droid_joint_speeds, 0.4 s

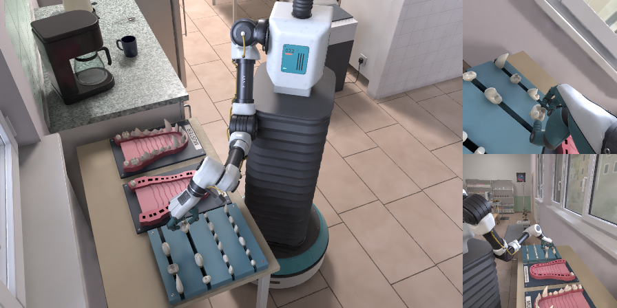R joints 27 -6 76 -34 -75 49, 574 -264 54, 3 -2 -100, 69 -72 4, 17, tips 17 24 107, 17 68 108, 6 44 66, -10 40 59, -22 40 53. Torso joints 400. Base. Camera 1307 69 1145, -70 -17 -69, -23 97 0

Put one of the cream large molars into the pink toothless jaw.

[-0.39, 1.02, 0.64, 1.67, 0.13, -1.10, 0.86, 0.000, 0.000, 0.000, 0.000, 0.000, 0.000, 0.000, 0.000, 0.000, 0.000, 0.002, -0.002, 0.000, 0.000, 0.000, 0.000, 0.000, 0.000, 0.000]
